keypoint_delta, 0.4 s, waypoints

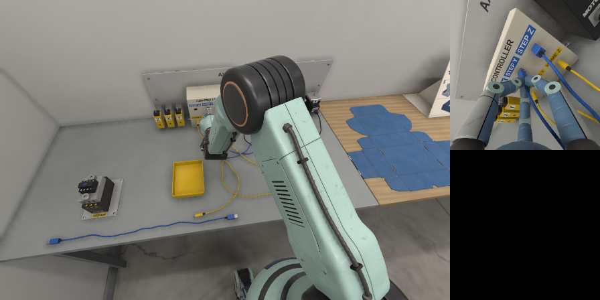R -69 571 609, -15 28 95, 4 96 -27, 0, tips 0 -7 147, 6 3 147, -8 5 147. Base. Head -8 54. Camera 1542, 0 81 59, 100 0 0

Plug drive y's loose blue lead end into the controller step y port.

R498499513499474508501530492t500523485i471484475m530483477 B500500500
